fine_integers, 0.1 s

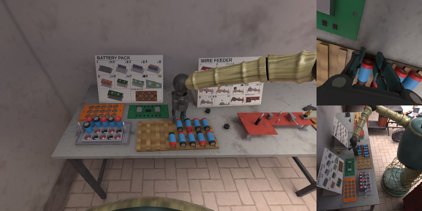R 710 27 34, -5 -2 -100, 26 -97 1, 31. Base. Camera 131 17 665, 71 16 -69, 21 -98 0
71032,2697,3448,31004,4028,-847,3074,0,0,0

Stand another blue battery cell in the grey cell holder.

71041,2690,4486,31015,4021,-819,1982,0,3,0
